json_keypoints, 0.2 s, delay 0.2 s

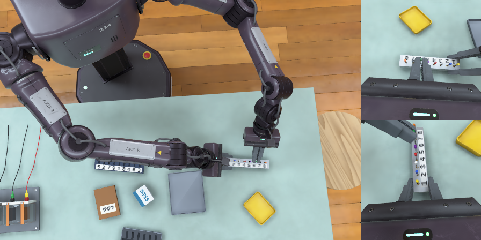R 620 198 20, 35 56 -75, 85 -53 0, 30. L 655 282 62, 59 -37 -72, -53 -85 0, 4. Base. Camera 585 13 1332, -14 8 -99, 48 87 1
{"right": {"points": [577.8, 131.1, 110.1, 599.2, 211.7, 20.2, 641.3, 185.2, 20.3]}, "left": {"points": [584.8, 326.9, 148.6, 648.8, 272.4, 62.1, 661.4, 292.5, 62.1]}, "base": [0.0, 0.0, 0.000]}

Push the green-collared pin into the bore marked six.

{"right": {"points": [577.5, 130.9, 109.4, 611.4, 204.3, 20.1, 629.5, 192.9, 20.2]}, "left": {"points": [585.6, 326.5, 138.8, 649.8, 273.6, 51.7, 660.7, 290.9, 51.6]}, "base": [0.0, 0.1, 0.000]}
